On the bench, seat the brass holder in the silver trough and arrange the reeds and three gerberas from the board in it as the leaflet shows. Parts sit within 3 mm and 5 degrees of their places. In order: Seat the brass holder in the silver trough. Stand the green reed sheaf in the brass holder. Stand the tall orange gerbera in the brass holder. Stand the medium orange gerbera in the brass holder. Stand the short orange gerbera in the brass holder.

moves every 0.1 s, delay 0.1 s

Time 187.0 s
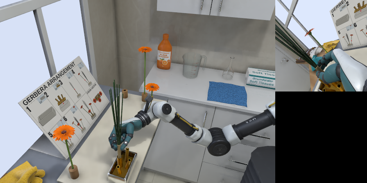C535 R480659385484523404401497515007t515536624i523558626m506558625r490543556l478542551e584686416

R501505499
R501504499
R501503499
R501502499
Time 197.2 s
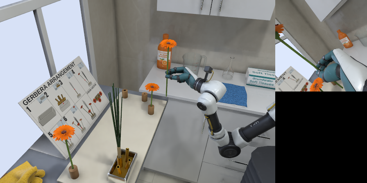C535 R534633468403516517514483598001t515539624i524555625m506555625r490543556l478542551e604704423

R507496492
hold
hold
hold
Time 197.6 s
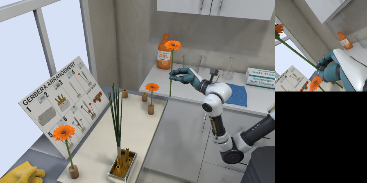C535 R536632466403516516513481597001t515539624i524555625m506555625r490543556l478542551e604704420

B501502500
B502508500
B505516499
B508524499
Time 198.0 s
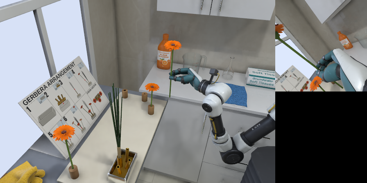C535 R536632464403516516513481597001t515539624i524555625m506555625r490543556l478542551e603704416

B510533499
R500499497 B512540499
B515547498
B517553498
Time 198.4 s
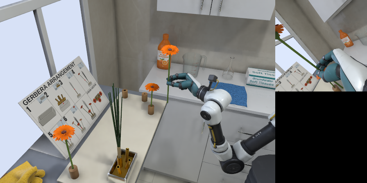C535 R529632446403516517514481597001t515539624i524555625m506555625r490543556l478542551e597704399

B518558498
B519561498
B520563498
B521565498
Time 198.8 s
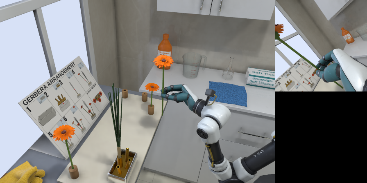C535 R521632424403516517514481597001t515539624i524555625m506555625r490543556l478542551e587704374

B521566498
B520565498
B520564498
B519561498
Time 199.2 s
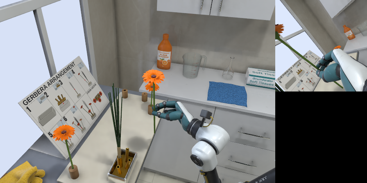C535 R511632397403516518515481597001t515539624i524555625m506555625r490543556l478542551e577705347

B518556498
B516552498
B515547498
B513540499
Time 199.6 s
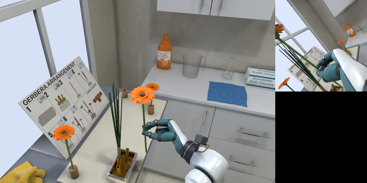C535 R502632374403516518515481597001t515539624i524555625m506555625r490543556l478542551e569705325

B510533499
B507524499
B505516499
B503508500
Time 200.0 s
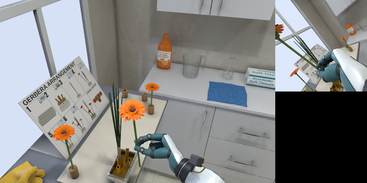C535 R497632361403516519516481597001t515539624i524555625m506555625r490543556l478542551e564705314

hold
hold
hold
hold
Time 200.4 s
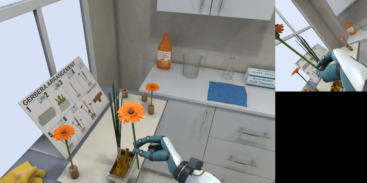C535 R497632361403516519516481597001t515539624i524555625m506555625r490543556l478542551e564705314

hold
hold
hold
R492500501501502500500
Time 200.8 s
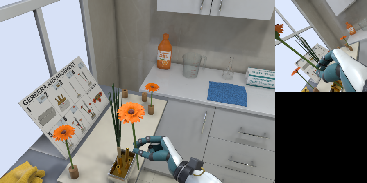C535 R497632360403516519516481597001t515539624i524555625m506555625r490543556l478542551e564705313

R483502502502504500500
R473503503502506501500i498493497m500495498
R469504504502508501500
R470504505503508501500
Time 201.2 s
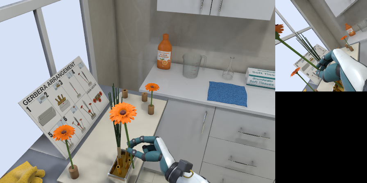C535 R489633362404515525522479595001t515538624i523554625m506555625r490543556l478542551e561703312

R475503504503506501500
R482501503502504501500
R488501501501503501500
R494499500
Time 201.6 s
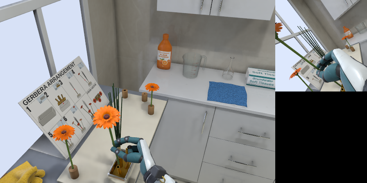C535 R479635365407513534530476592001t515538624i523554625m506555625r490543556l478542551e559701313

hold
R501498499500500500500
Ri499495498
hold
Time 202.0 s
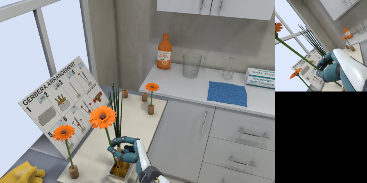C535 R478635365407513535531476592001t515538624i523554625m506555625r490543556l478542551e558701313

R501498499499501499500
R501498499497502498500
R501497498496502497500
R501498498496501497500
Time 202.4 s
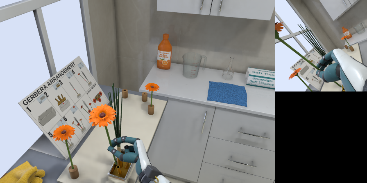C535 R478636365408516536532478592001t515538624i523554625m506555625r490543556l478542551e557699312

R501498498497501498500
hold
hold
hold
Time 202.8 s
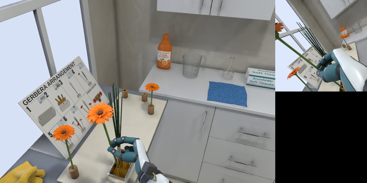C535 R478636365409519536533481592001t515538624i523554625m506555625r490543556l478542551e555698311

R501500500501499500500
R501502501
R502504501502499501500
R502504500
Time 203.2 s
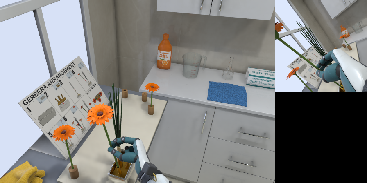C535 R478637365408518536532479592001t515538624i523554625m506555625r490543556l478542551e557700312

R502504500
R502504500
R501505500
R501504500
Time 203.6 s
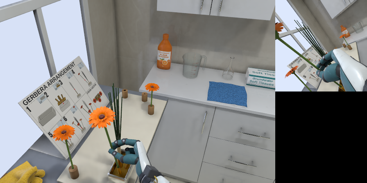C535 R478640366408518536532479592001t515538624i523554625m506555625r490543556l478542551e559701313

R501503501
R502504500
R502504500
R502504500
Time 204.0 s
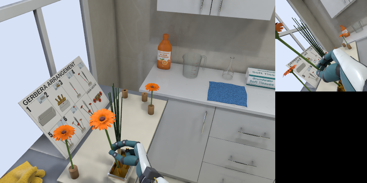C535 R478642367408518536532479592001t515538624i523554625m506555625r490543556l478542551e561703314

R501504500
R501504500
R501504500
R502504500
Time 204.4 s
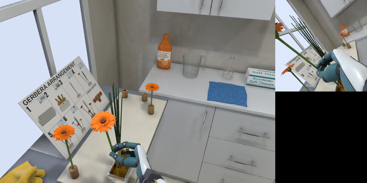C535 R478644367408518535532479592001t515538624i523554625m506555625r490543556l478542551e563704314

R502504500
R502503500
R501504500
R501504500
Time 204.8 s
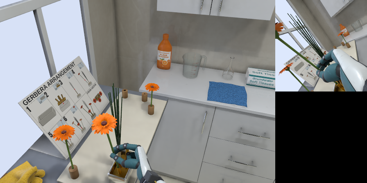C535 R478647368408518536532479592001t515538624i523554625m506555625r490543556l478542551e565705315

R501504500
R502504500
R502504500
R501504500
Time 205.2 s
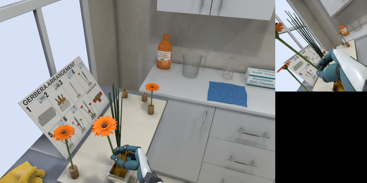C535 R479650368408518536532479592001t515538624i523554625m506555625r490543556l478542551e567706316

R501504500
R501504500t502511496m500494497
R502502500
hold
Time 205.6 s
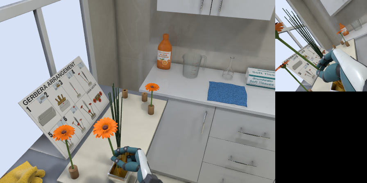C535 R479651368408517536532479592001t516538624i523555625m506555625r490543556l478542551e568707317

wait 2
Rt501507498i500497499m499496498
Rt500502500i500499500m500499500
Rt500498500i500502500m500502500
Rt500497500i500504500m500504500
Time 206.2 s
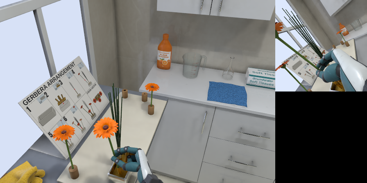C535 R479651368408517536532479592003t516537625i524555625m507556626r490543556l478542551e568707317

Rt500494500i500507500m500507500r500500501l500500501
Rt499483500i500517500m500517500r500500503l501498503
Rt499485500r500499503l501498505
Ri500510500m500510500r500498507l500499503
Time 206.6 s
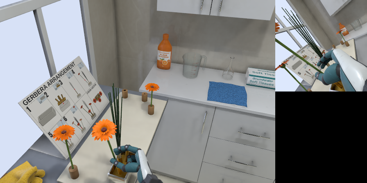C535 R479652369408518536532479592031t515524625i524570625m507570625r490542559l479540554e568707317

Rl500500502
Rt500499500r500500504l500500502
Rr500500502
Rr500500502l500500502
R503499497l500500502
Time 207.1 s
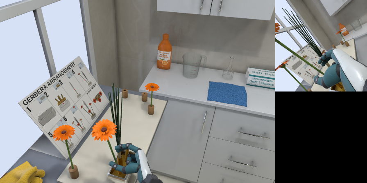C535 R479652369408518536532479592038t515520625i524573625m507573625r490541565l478540557e568707317

R510500493
R516505486501500502500
R513515476501499505500
R500523471501499506500l501499501
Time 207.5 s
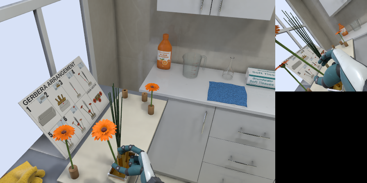C535 R483655363408515535532479592038t515520625i524573625m507573625r490541566l478540559e574710311

R477522473499501506500
R458514481498504505500
R448506492496505503500
R447499502495506502500
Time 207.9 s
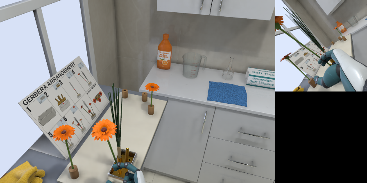C535 R472661356408510539537483591038t515520625i524573625m507573625r490540566l479539559e567707304

R453491512493506502500
R463485519492506502500
R474483523492505502500
R484484523494504502500
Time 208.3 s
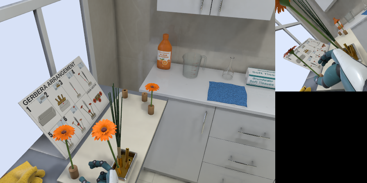C535 R453658362412511546545493589038t515520625i524573625m507573625r490540566l479539559e550694309

R491487518496503502500
R495489512498502502500
R498493505499501501500
hold
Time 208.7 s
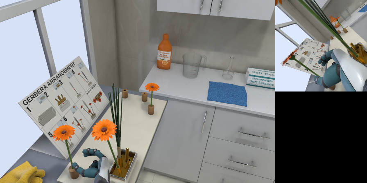C535 R449654369413511548549499587038t515520625i524573625m507573625r490540566l479539559e546689313

hold
R496498502t500503500i500498500m500497500
R490498505500499501500t500506500i500495500m500495500
R485498508m500495500
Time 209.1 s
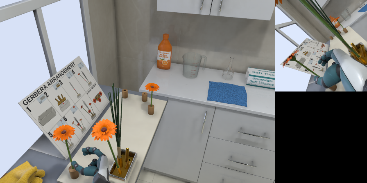C535 R448654370413511549549499587035t515521625i524572625m506572625r490540566l479539559e544687314

R483499508t500505500i500495500m500495500
R484499508t500501500i500499500m500499500
R487499507t500505499i500497500m500497499r500500499l500500499
R492499505t500502500m500498500r500500501l500500501
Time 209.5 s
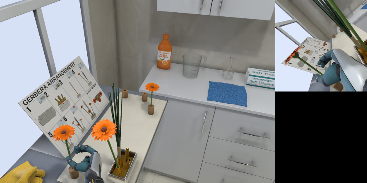C535 R441655374413510548548500588026t515526625i524567625m506567625r490540566l479539559e541682317

R496499502t500504499m500498499r499500500l500500499
R499499500t500499500m500501500r500500501l500500501
R500497499t499500500m500499500
Rt500499501m500500501
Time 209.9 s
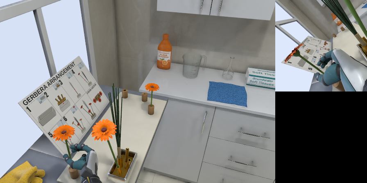C535 R439655375413510548548500588021t515529624i524565625m506566625r490540566l479539559e540680318

hold
hold
Rt500506500i500495500m500495500
R501499498m500494500
Rt500506500i500495500m500494500
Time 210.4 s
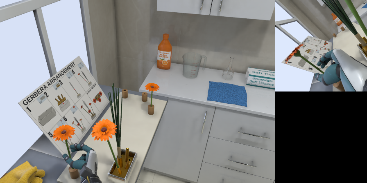C535 R438655375413510548548500588017t515531625i524563626m506563626r490540566l479539560e540680318

Rt500506500i500495500m500494500
Rt500505500i500495500m500494500
Rt500506500i500495500m500494500
Rt500502500i500494500m500499500
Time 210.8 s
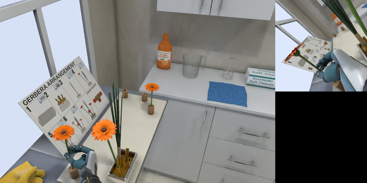C535 R438655375413510548548500588004t515537625i524557626m507556626r490540566l479539560e540680318

Rt500501499i500494500m500499499
Rt500508498i499498499m499496498r500500499l500500499
Rt501513495i499497497m499494497r500500497l500500497
Rt501516495i498497497m499494497l501500497
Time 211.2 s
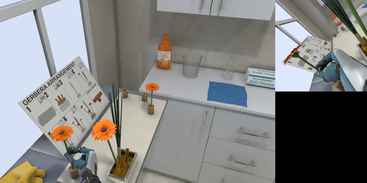C535 R438655375413510548548500588002t515537625i524554626m506555626r490540566l479539560e540680318

Rt501514495i499495497m500494497r500500497
Rt501512496m500493497r500500497l501501497
R502496499500501500500i499494498r500500497
R502492500r500500497
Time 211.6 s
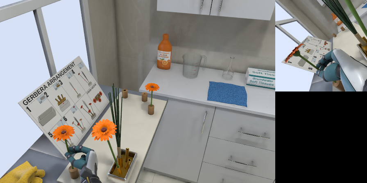C535 R439655375413511549549500587001t515539625i524555625m507555626r490540561l479540555e540680318

R501487499r500500497l500500498
R501482499501500500500
R502479499r500501497l500500498
R502476499
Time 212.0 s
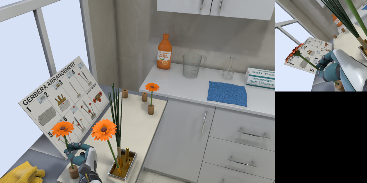C535 R439649375413510549549499587001t515539625i524555625m507555626r491540559l479540553e538678318

R502476499
R501479498r499501499l500501499
R501486498
R501492499
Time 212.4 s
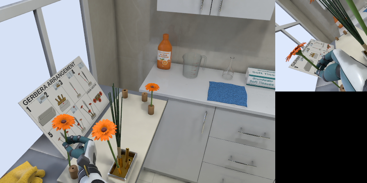C535 R439642375413510549549499587001t515539625i524555625m507555626r490542557l479541552e536675317

Rr500501499l500501499
hold
hold
R504497491501503500500
R506495484503507499500
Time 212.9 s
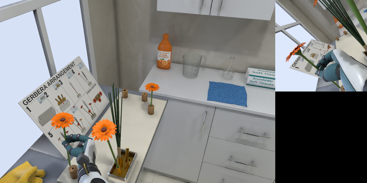C535 R439641374414510550550499587001t515539625i524555625m507555626r490542556l478542551e536674317

R509493475505511498500
R512491471506514498500
R515490468506516498500
R518489467506517498500
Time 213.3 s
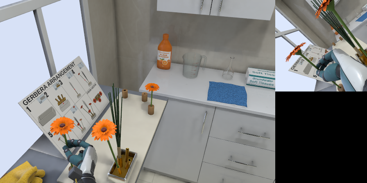C535 R443639366423509563563492577001t515539625i524555625m507555626r490542556l478542551e534671309

R521488467506517499500
R524487468506518499500
R528486470506519499500
R533485473505518500500
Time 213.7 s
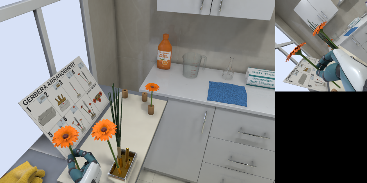C535 R454634352444504583581484556001t515539625i524555625m507555626r490542556l478542551e532666302

R539484477504518501500
R546482482503517502500
R549483491501514503500
R551485500499511504500
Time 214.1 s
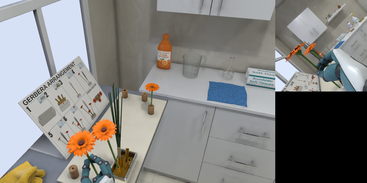C535 R469628345462499593591483537001t515539625i524555625m507555626r490542556l478542551e534670298

R552487511497508505500
R551489519495504505500
R547493528494499505500
R543497535493495505500
